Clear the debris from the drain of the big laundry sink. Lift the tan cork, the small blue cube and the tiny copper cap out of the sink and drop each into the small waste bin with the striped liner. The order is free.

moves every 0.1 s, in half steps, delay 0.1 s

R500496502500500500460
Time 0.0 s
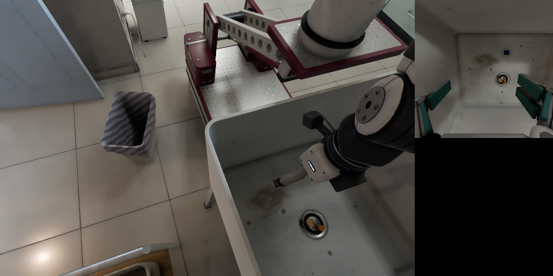C564 R549606277500600499595501530120e565472323

R510508496500500500460
R525524487500500500460
R541546476500500500460
R555564468500498500500
R568578463500496500500
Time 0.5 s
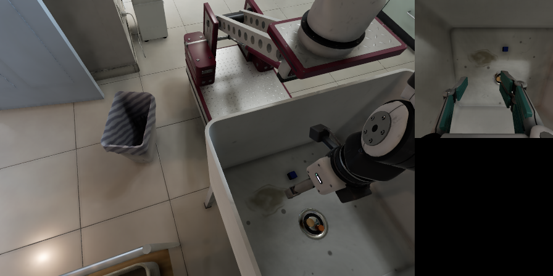C564 R557616271500600500595500531060e568479313

R572580459498494500500
R576586459498492500500
R574588459500492500500
R566584463500492500500
R559582467498494498500
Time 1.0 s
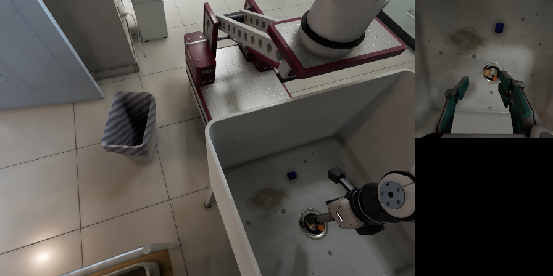C564 R577641260499600501593500537060e580499295

R551574472498496498500
R539562480
R529548485
R516532491
R508516496
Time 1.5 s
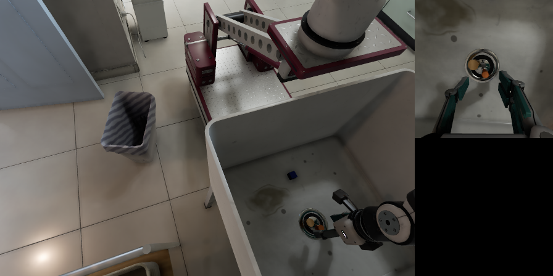C564 R587657254500600500592500539060e587515287

hold
R500496500
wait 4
R500494502
hold
R500494502
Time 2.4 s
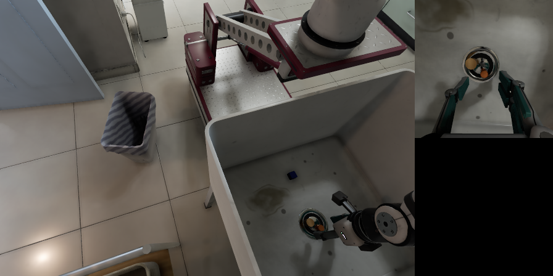C564 R587658254500600500592500539060e587515286

hold
hold
R500496504500500500478
R500498506
R500498506
R502500506
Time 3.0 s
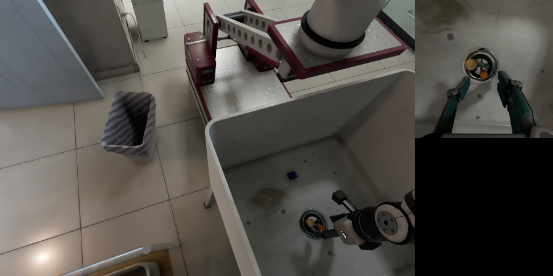C564 R587658255500600500592500539038e587515287

R502506504
R500516504
R500520502
R500520502
R500514500
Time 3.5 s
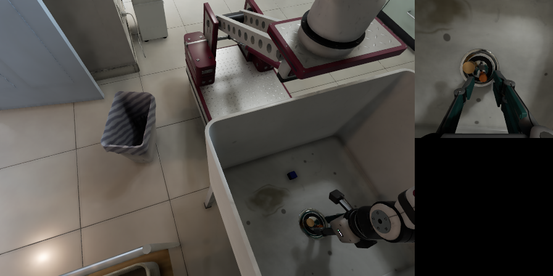C564 R588662255500600500592500539038e587519285

R500510502
R500504502
hold
hold
R500496500500500500461
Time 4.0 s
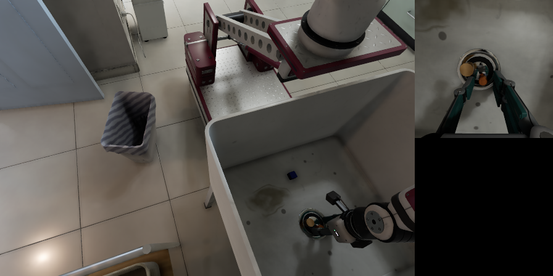C564 R588665255500600500592500539038e587521285

hold
hold
hold
R500492502
R500476502
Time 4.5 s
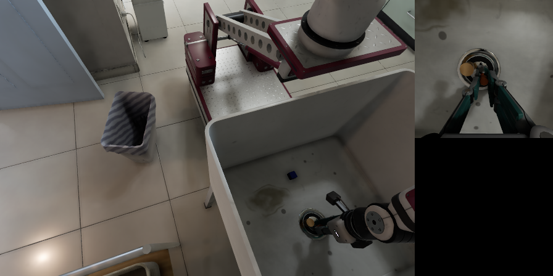C564 R588664255500600500592500539016e587520285

R500458502
R500452502
R500456500
R500474502
R498490500
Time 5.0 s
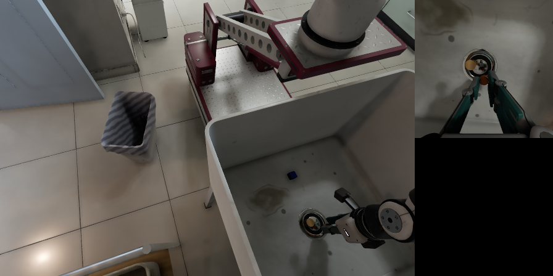C564 R588655255500600500592500539016e587512288

R498496500
hold
R500492502
R490474508
R477454513
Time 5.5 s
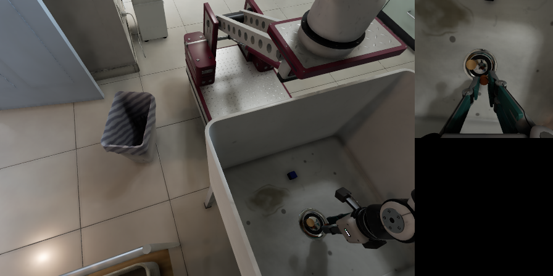C564 R587653256500600500592500539016e586510289

R461432522
R447414530500502500500
R436408537500510500500
R428404541502520500500
R426408543502526500500
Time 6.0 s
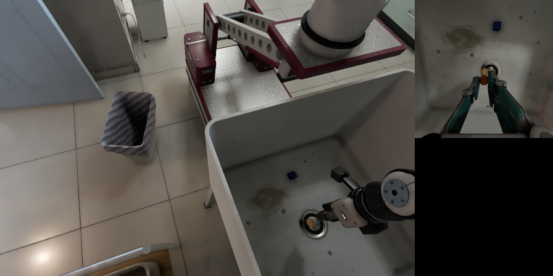C564 R572631264500600499595500532016e576490301

R422408545502532500500
R420412545500536500500
R420414545500538500500
R420416547502540502500
R418416549502542502500
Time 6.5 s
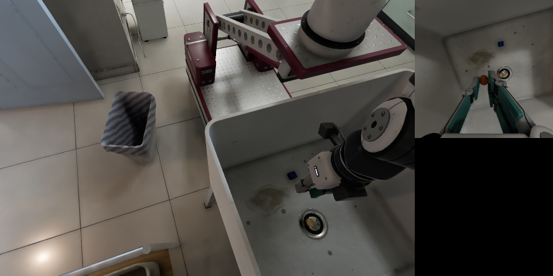C564 R550607276500600499600500498016e568472321

R418418549502542500500
R416420552500544500500
R414426552500544500500
R412430556502544500500
R409440560502542500500
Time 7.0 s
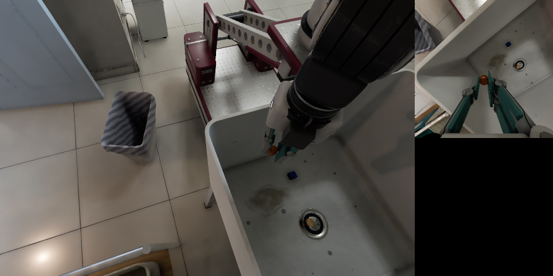C564 R526586291501600500591499458016e565463338

R407450564502540502500
R401466570500538502500
R403484570500534500500
R411502570500528500500
R415514566502524502500
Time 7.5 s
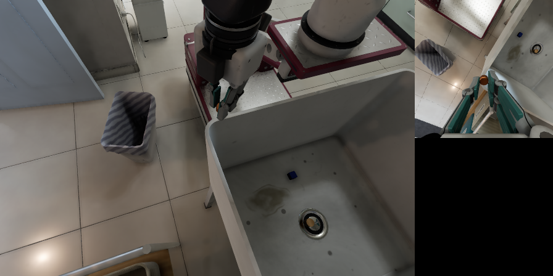C564 R500580309501600500571499430016e558463344

R432520555502516502500
R444520546500510502500
R461516532500506502500
R475510521500502500500
R487504511
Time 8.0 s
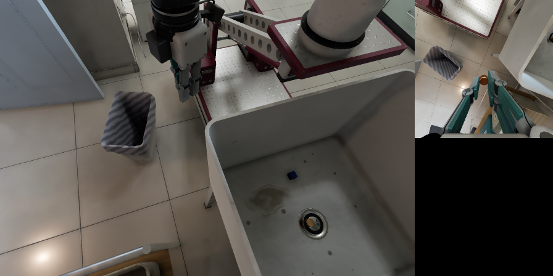C564 R486585320500600500564500423016e548467343

hold
hold
hold
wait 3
R504498502
hold
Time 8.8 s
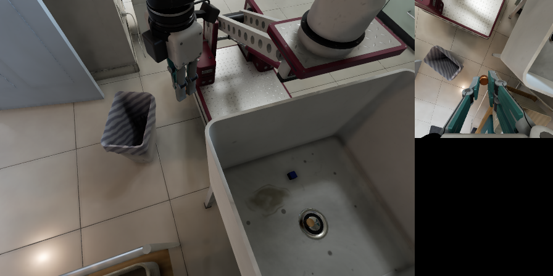C564 R486586321500600500564500423016e548467343

hold
hold
R486512509500502500500
R467528519500504500500
R449548530498508500500
R438562535498510502500
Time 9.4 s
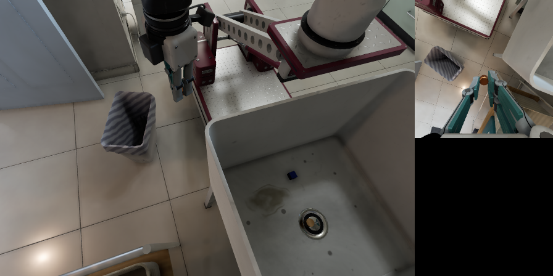C564 R481590323500600500563500422016e541471341

R430576541500512502500
R426580543500514502500
R426582545500516500500
R426582545500516502500
R426578543498518502500
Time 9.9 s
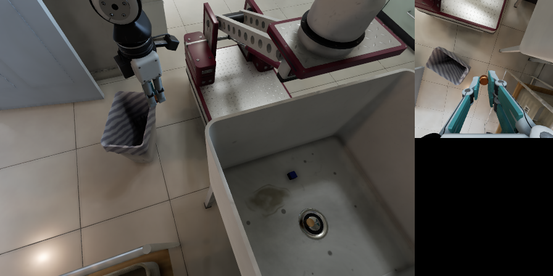C564 R459615335501600501551500414016e518489340

R424576543498520502500
R422578545498520506500
R422574543498520510500
R420574547495520512500
R420574545495520516500
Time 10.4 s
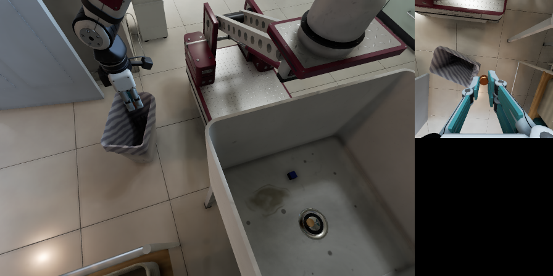C564 R438637347496600499534500406016e501512346

R422578547495520518500
R424578547495518520500
R428578549495518524500
R430584549495518524500
R438586549495516524500
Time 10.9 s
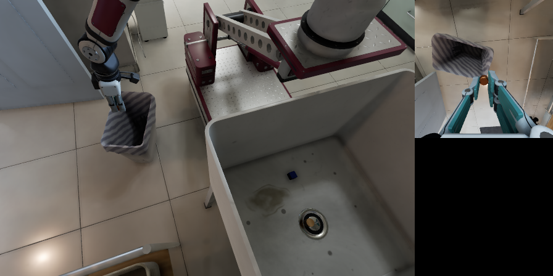C564 R419658359480598497518500402016e490537357

R448590552497516524500
R458594550499514522500
R466598551499512520500
R478592545499508518500
R490588542499506514500
